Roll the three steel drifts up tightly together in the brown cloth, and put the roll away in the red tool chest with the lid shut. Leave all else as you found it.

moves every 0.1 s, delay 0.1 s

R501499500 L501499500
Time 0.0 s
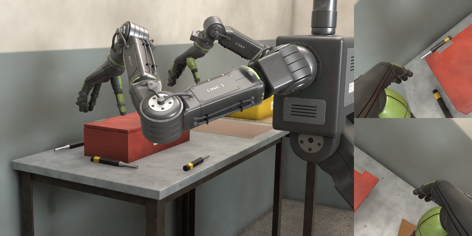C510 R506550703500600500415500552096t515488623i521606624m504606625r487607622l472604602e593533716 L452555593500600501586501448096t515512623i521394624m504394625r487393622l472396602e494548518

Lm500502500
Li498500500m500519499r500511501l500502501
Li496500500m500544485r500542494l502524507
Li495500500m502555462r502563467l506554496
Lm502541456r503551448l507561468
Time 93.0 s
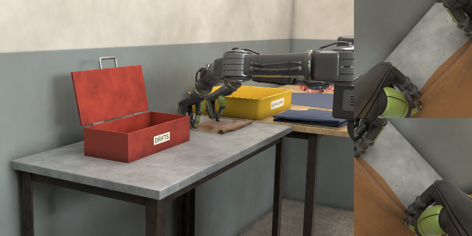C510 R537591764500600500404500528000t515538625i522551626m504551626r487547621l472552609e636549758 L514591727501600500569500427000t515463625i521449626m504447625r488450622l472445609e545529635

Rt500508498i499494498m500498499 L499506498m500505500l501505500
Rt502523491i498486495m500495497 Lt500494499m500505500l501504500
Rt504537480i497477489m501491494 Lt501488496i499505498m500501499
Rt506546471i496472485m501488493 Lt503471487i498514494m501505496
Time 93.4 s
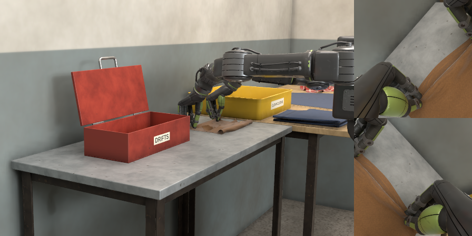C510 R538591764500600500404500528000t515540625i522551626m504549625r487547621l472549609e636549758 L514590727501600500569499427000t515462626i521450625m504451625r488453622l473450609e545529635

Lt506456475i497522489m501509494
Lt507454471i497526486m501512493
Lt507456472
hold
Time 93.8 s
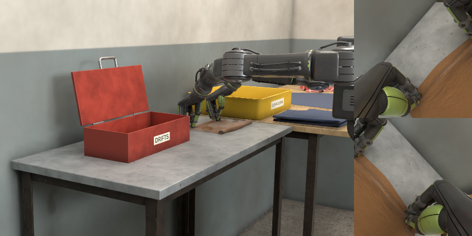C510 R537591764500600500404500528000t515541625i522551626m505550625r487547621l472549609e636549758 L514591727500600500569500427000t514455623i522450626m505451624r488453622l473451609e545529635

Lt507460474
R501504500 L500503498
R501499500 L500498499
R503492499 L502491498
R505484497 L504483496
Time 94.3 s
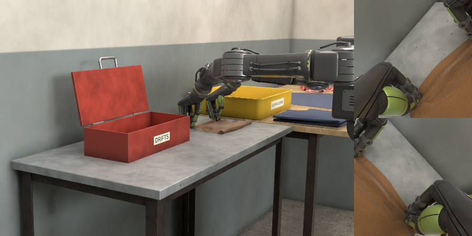C510 R537591764501600500404501528000t515541625i522551626m505550625r487547621l472549609e636548758 L514590727501600499569499427000t514451622i522450626m505451624r488453622l473451609e545529635

R505483495 L505483495m500511494
R504490496 L504490496
hold
R500499500
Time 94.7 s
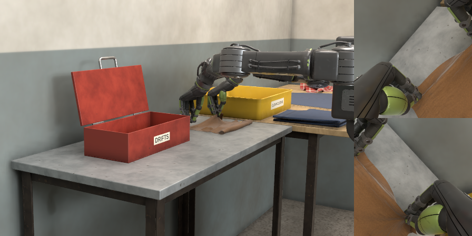C510 R539586763501600500404501528000t515541625i522551626m505550625r487547621l472549609e638546760 L515585726500600499569499427000t514451622i522450626m505451625r488453622l473451609e544526633

Lt503488495i498510496m499504498r500496500l500496500
hold
Lt503490496i498508496m500503499
R501498498 L501499498t502496498i500506498m500501500
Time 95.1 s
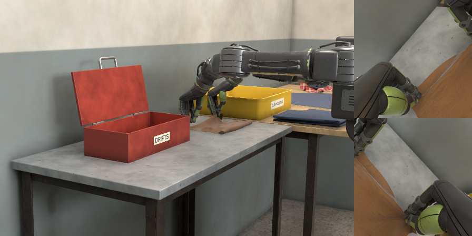C510 R539586763501600500404501528000t515541625i522551626m505550625r487547621l472549609e638546760 L515586727500600499569499427000t513453623i521448626m504451625r488449622l473447609e544526633

Lt502495497m500501500
Lt501495497i500506498m499501500
L501499499t500500499i500503499m499499500
Lt500502500i500501500m499498501
hold
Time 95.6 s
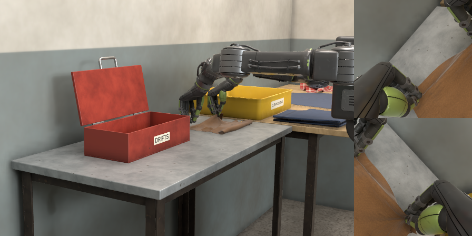C510 R539586763501600500404501528000t515541625i522551626m505550625r487547621l472549609e638546760 L515586726500600499569499427000t514454622i522449626m503451625r488449622l473447609e544526633

R500499499 L500500499i500501500
R498502501 L498502501t500506501i500495501m500494501r499494500l499495501
R496506502 L496504502t500516501i501485502m499486501r499485501l499488501
R497508501 L497504501t500522500i501481501m500485500r500481501l500482500
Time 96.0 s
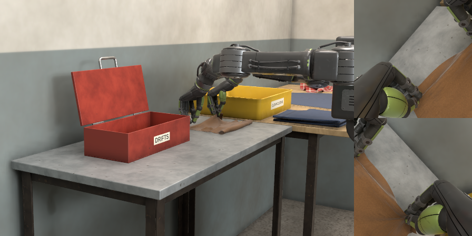C510 R538587764501600500404501528000t515541625i522551626m505550625r487547621l472549609e637547759 L515586727500600499569499427000t513458623i523447626m502446626r487446622l472444610e544527634

R499506500 L499504499t500517500i500484499m501486499r501487499
R500503499 L501503498t501509500i499492499r501493499
R501502499 L501502498i498497499l500497500
hold
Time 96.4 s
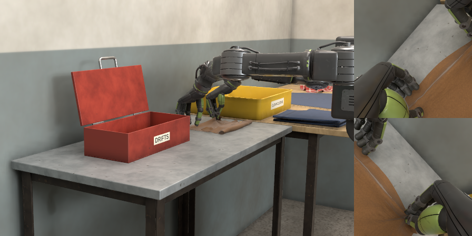C510 R538590764501600500404501528000t515541625i522551626m505550625r487547621l472549609e637548759 L514588727500600499569499427032t513477623i523429626m503431626r488430622l472429609e545528635

Ll500499500
Lt501499501
Li499501500m501500500
hold
Li500501499
hold
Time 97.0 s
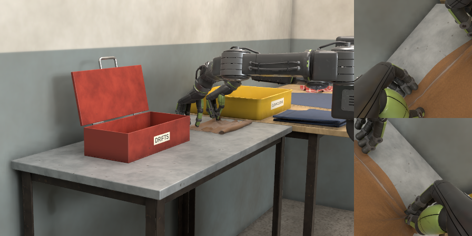C510 R538590764501600500404501528000t515541625i522551626m505550625r487547621l472549609e637548759 L514589727500600499569499427032t515477624i521430625m504430626r488429622l472427609e545528635

hold
L501500498
L503505497
L505510496
L504511497
L502511497
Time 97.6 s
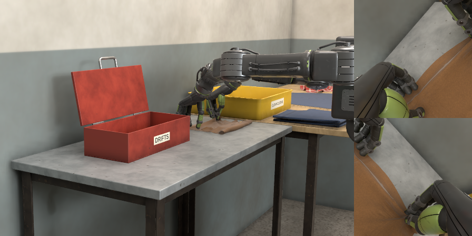C510 R538590764501600500404501528000t515541625i522551626m505550625r487547621l472549609e637548759 L515591727500600500569500427032t515477624i521430625m504430625r488429622l472427609e544529634

hold
R499500499
L501510498
L501509498i500499501
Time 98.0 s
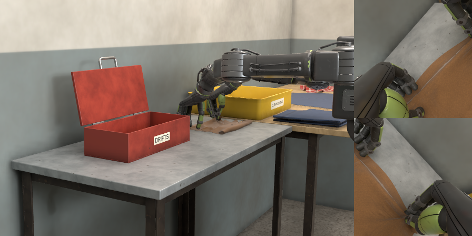C510 R538590764501600500404501528000t515541625i522551626m505550625r487547621l472549609e637548759 L515591727500600500569500427031t514477624i521430625m504430625r488429622l472427609e544530634

Lm500498500
Lt501500500m500498501
Li500498501
Lt502499500
Lt501495500i500504500m500504500r500505500l500505500
L502508497
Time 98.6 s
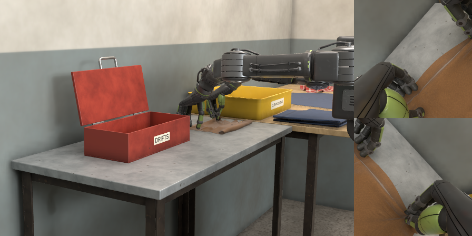C510 R538590764501600500404501528000t515541625i522551626m505550625r487547621l472549609e637548759 L515591727500600501569501427031t515477624i521431625m504430625r488429622l472427609e544530634

Li500505500m500505500r500505500l500505500
Lt500496500i500504500m500504500r500505500l500506500
L501507497t501496500i500504500m500504500r500505500
Lt500495500i500504500m500504500r500505500l500506500
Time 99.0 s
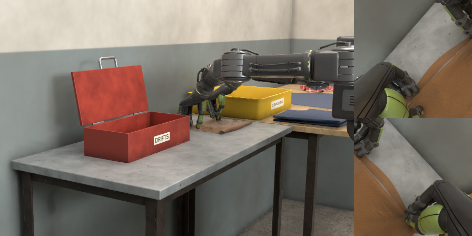C510 R538590764501600500404501528000t515541625i522551626m505550625r487547621l472549609e637548759 L515591727500600500569500427022t514474624i521437625m504436625r488436622l472435609e544530634

L500507497500500500500i500503500m500504500r500505500l500506500
Lt501494500i500503501m500504501r500505500l500506500
Lt501494500i500503501m500504501r500505500l501506500
L500506498t500493500i500504500m500505500r500505500l501506500
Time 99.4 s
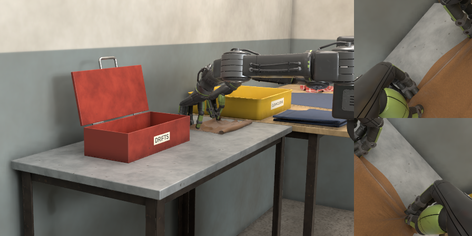C510 R538590764501600500404501528000t515541625i522551626m505550625r487547621l472549609e637548759 L515591727500600500569500427015t515471625i521441625m504441625r488442622l472442609e544530634

Lt500493500i500506500m500505500r500505500l500506500
L501507497t500493500i500506500m500505500r500505500l500506500
Lt500492499i500506500m500505500r500505500
L499507498t500491499i500506499m500505500r500505500
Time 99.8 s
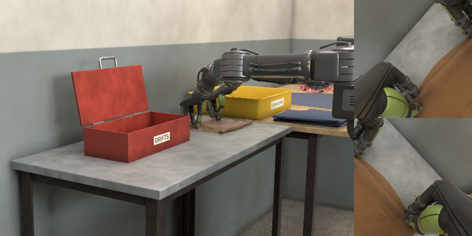C510 R538590764501600500404501528000t515541625i522551626m505550625r487547621l472549609e637548759 L516591727500600500569500427004t515467625i521448626m504447626r488449622l472449610e544529634

Lt500490499i500505499m500505500
hold
Lt501484495i499507497m500504498
Lt504467485i498516492m501508495
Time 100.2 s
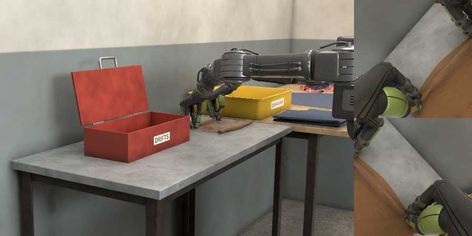C510 R538590764501600500404501528000t515541625i522551626m505550625r487547621l472549609e637548759 L516590727500600500569500427000t514464626i521451625m504452626r488453622l472451610e544530634

Lt507454473i497524487m501512492
Lt507452470i497526485m501513492
Li496526486
hold
Lt507453471
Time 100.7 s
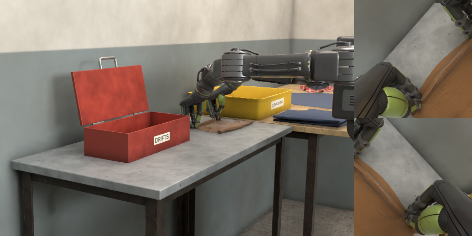C510 R538590764501600500404501528000t515541625i522551626m505550625r487547621l472549609e637548759 L515591727500600500569500427000t515462625i521451625m504453625r488453622l472451610e544530634

Lt507452471
L500503498m501512493
L500498498
L502491497
L504484496m501513493
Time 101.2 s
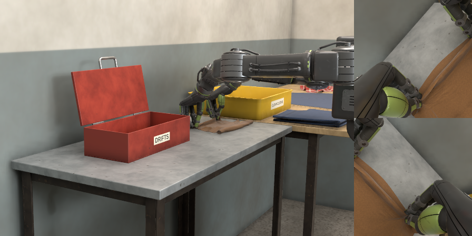C510 R538590764501600500404501528000t515541625i522551626m505550625r487547621l472549609e637548759 L515591727501600500569500427000t515462625i522451625m505453625r488453622l472451610e544529634

L505484496
L503491497
hold
hold
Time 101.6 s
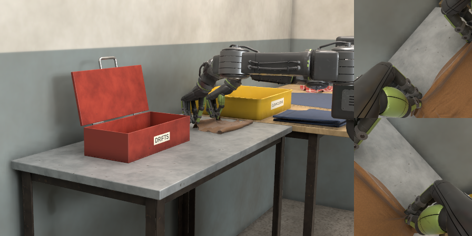C510 R538590764501600500404501528000t515541625i522551626m505550625r487547621l472549609e637548759 L517586726500600500569500427000t515461625i522451625m504454625r488453622l472451610e543527632

hold
hold
R509483493 L511487492
R518469487 L522477486e494482486
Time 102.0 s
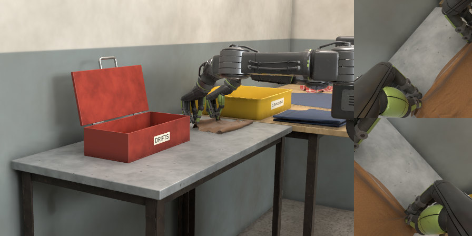C510 R538590764501600500404501528000t515541625i522551626m505550625r487547621l472549609e637548759 L517586726500600500569500427000t515461625i522451625m504454625r488453622l472451610e543527632

R526467483 L529476481
R531475479 L532483479
R534484478 L532490479
R536492477 L532496479
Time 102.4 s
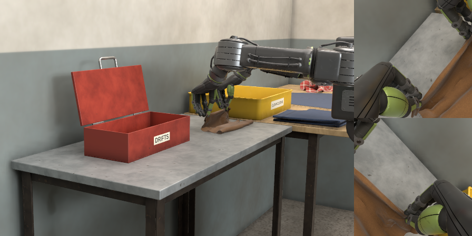C510 R550578756500600500404500528000t515542624i522551626m505550625r487547621l472549609e648544765 L530577718500600500569500427000t515461625i522451625m504454625r488453622l472451610e540519622

R536500476 L532503479
R536506476499500500500 L532507480e497500491
R534512477 L529512481e498501494
R531515479 L527514482
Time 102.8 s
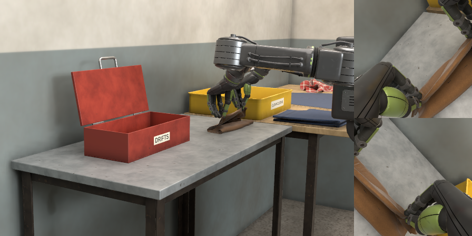C510 R565579747500600500404500529000t515542624i522551626m505550625r487547621l472549609e660545767 L543579710500600500569500427000t515461625i522451625m504454625r488453622l472451610e538519618

R526517483 L522516484
R521516486 L519514487
R518514488 L516513489
R515512489 L514511491499500500500
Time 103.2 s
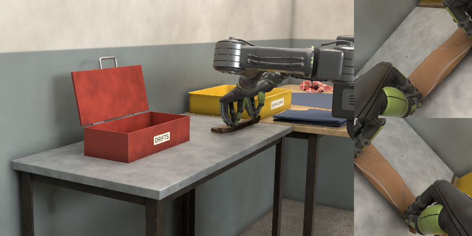C510 R575586741500600500404500529000t515542624i522551626m505550625r487547621l472549609e668547768 L552586704500600500569500427000t515461625i522451625m504454625r488453622l472451610e538522616

R509507493 L509507494
hold
hold
hold
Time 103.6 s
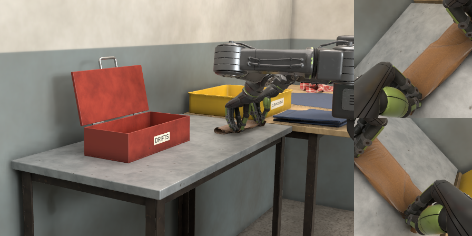C510 R579589739500600500404501529000t515542624i522551626m505550625r487547621l472549609e670548767 L555588702500600499569499427000t515461625i522451625m504454625r488453622l472451610e538524617

hold
Rt507542473 L500498499t507453472m502511493
R500498499t504529484i497484492m499497496r499507502l498507501 Lt504467483i498514493m501501497r499493501l498493501
R500497499t501498498i499507500m498513500r499518502l497517502 L500497499t501498497i499492500m500487501r499483501l498481501
Rt499475500i500524500m499524500r500528501l499524501 Lt501520500i501476500m500471501r499473500l500474500
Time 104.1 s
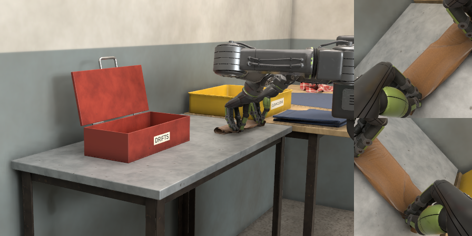C510 R578589739501600500404501529000t516543624i526551626m505552625r487551622l471553610e669548768 L555588702500600499569499427000t513460625i518448626m504452624r487449622l471447610e538523617

Rt499470501i496525499r500520499l502523499 Lt501527500i503475499m500473501r500480500
R501497499t500474501i498521499m500517500r501510498 L500498498i502479499m501481499r501490499
R501496499t500491500i498508499m500507500r501506499l502508499 L500496498t500510500i501492500m501493500r501494499l501494499
R499493500500501500500 L499493500t500502500m500498500
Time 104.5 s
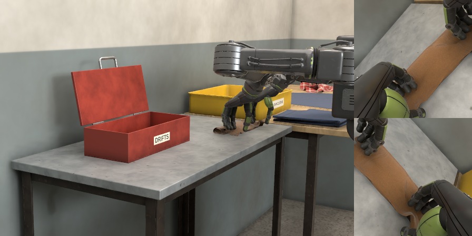C510 R579588739501600500404501529043t515517624i522575625m504575625r487574622l472577610e669547768 L555588702500600499569499427043t515482624i521424625m504424625r487427622l472424610e538523617

R494481507500503500500 L489482503i500501500e500488498
R489472515500506500500t500501500i500499500 L479474507e499483494
R487488519500508500500 L473488508501501500500r500499500e499494495
R488510518500508500500 L475509507e499507498
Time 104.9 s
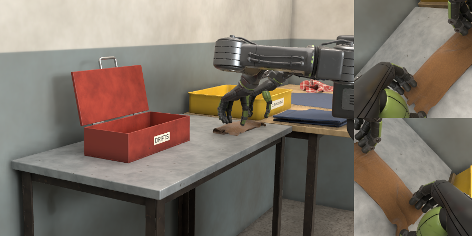C510 R576581742500600499406501533047t515516624i521578625m504578625r488578622l473580610e667545768 L551581704500600499569499427046t515484624i521423625m504423625r488423622l472421609e538519616

R493514511 L484513504
R498505503 L494505501
R500499499501500500500
R501498498 L501498498
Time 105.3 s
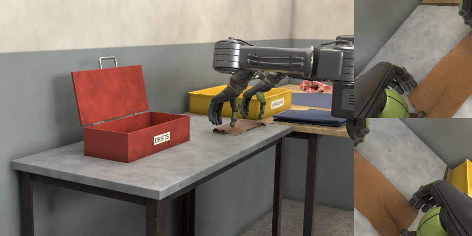C510 R572585747501600499408501539046t515516624i521577625m504578625r488578622l473580610e665546768 L543584706500600500568499427046t515484624i521423625m504423625r488422622l472421609e538521615

L501499499500500500500
R500500500 L500500499
R498506501 L499506500500499500500
R496512502500499500500 L499512500500498500500
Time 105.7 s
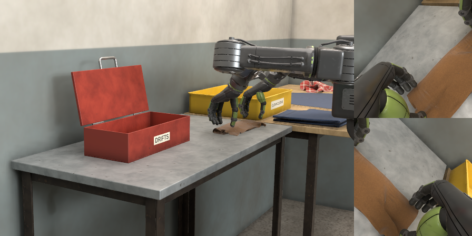C510 R572585748501600500408501539046t515516624i521577625m504578625r488578622l473580610e665547767 L543584706500600500568500427046t515484624i521423625m504423625r488422622l472421609e538522616

R497515501 L500515500
R500515500500499500500 L500515499
R501512498 L501513498
R501511498 L501512499
